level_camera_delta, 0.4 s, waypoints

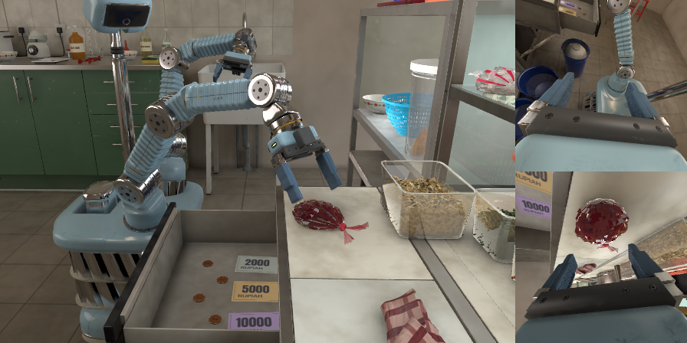R 113 315 724, 39 76 -52, 81 -1 59, 94. L -99 207 1432, -25 55 -80, -97 -16 18, 94. Camera 1186, 0 36 93, 100 0 0

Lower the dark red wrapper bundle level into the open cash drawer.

R530524474497498500500 L500500500500500500500
